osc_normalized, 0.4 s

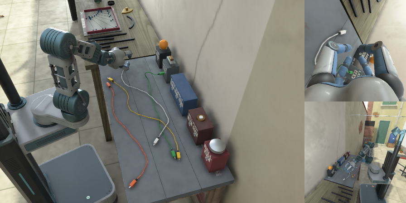R 531 113 122, 68 45 -58, 73 -36 58, 35, tips 0 -27 157, 27 0 157, 0 27 157, -27 0 157. Camera 48 -985 990, 36 60 -71, 86 -52 0

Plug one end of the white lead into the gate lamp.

[-0.014, 0.136, -0.067, 0.009, -0.002, 0.098, 0.56, 0.000, 0.000, 0.000, 0.000, 0.000, 0.000, 0.000, 0.000, 0.000, 0.000, 0.000, 0.000]
